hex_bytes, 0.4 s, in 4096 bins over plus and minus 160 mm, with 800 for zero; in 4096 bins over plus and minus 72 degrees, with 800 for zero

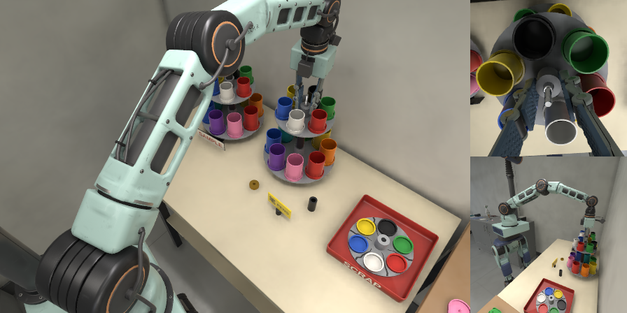R 162 648 698, 0 100 -1, 84 0 -54, 30. Base. Camera 905, -5 78 62, 100 6 0

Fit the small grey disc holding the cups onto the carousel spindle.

7FF7FE9A8800800800DE1800800800
